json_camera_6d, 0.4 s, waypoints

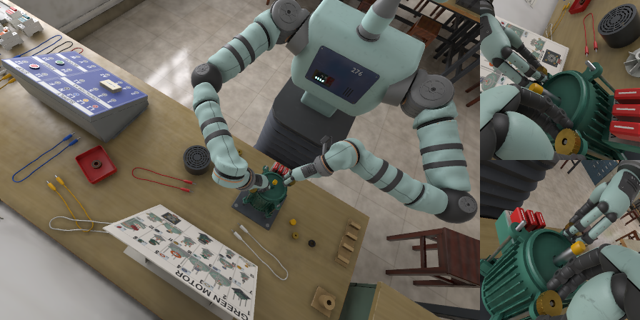R 44 91 734, -15 44 89, 99 1 16, 26, tips 12 20 104, 20 58 106, 5 58 106. L 175 69 768, -13 42 90, 94 -24 25, 26, tips 14 -19 105, 21 -58 105, 5 -58 105. Base. Camera 1659, 15 -43 -89
{"right": {"position": [0.044, 0.091, 0.734], "rotation": [-0.065, -0.899, 0.432, 0.987, 0.006, 0.162], "gripper": 0.026, "thumb": [0.012, 0.020, 0.104], "index": [0.020, 0.058, 0.106], "middle": [0.005, 0.058, 0.106]}, "left": {"position": [0.175, 0.069, 0.768], "rotation": [-0.319, -0.874, 0.366, 0.938, -0.236, 0.252], "gripper": 0.026, "thumb": [0.014, -0.019, 0.105], "index": [0.021, -0.058, 0.105], "middle": [0.005, -0.058, 0.105]}, "base": [0.000, 0.000, 0.000]}

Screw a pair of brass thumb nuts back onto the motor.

{"right": {"position": [0.045, 0.092, 0.733], "rotation": [-0.680, -0.697, 0.227, 0.718, -0.572, 0.396], "gripper": 0.026, "thumb": [0.012, 0.020, 0.104], "index": [0.020, 0.058, 0.106], "middle": [0.005, 0.058, 0.106]}, "left": {"position": [0.175, 0.069, 0.766], "rotation": [-0.844, -0.524, 0.115, 0.514, -0.731, 0.448], "gripper": 0.026, "thumb": [0.013, -0.019, 0.105], "index": [0.021, -0.058, 0.105], "middle": [0.005, -0.058, 0.105]}, "base": [0.000, 0.000, 0.000]}
